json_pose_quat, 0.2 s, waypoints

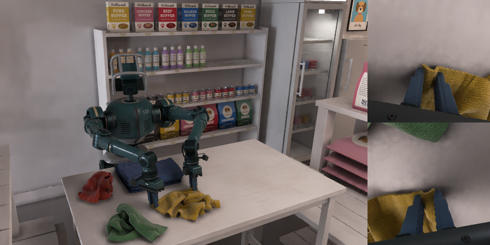R 659 -111 915, 14 5 -99, -92 -37 -14, 16. L 612 112 915, 15 0 -99, 99 -3 15, 17. Base. Camera 1821 -563 1723, -84 43 -33, 45 89 1
{"right": {"position": [0.659, -0.111, 0.915], "rotation": [0.059, -0.828, 0.556, -0.042], "gripper": 0.016}, "left": {"position": [0.612, 0.112, 0.915], "rotation": [0.050, 0.716, 0.694, 0.054], "gripper": 0.017}, "base": [0.000, 0.000, 0.000]}

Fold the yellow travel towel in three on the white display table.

{"right": {"position": [0.660, -0.111, 0.914], "rotation": [0.058, -0.828, 0.556, -0.041], "gripper": 0.012}, "left": {"position": [0.614, 0.111, 0.914], "rotation": [0.046, 0.717, 0.694, 0.057], "gripper": 0.012}}
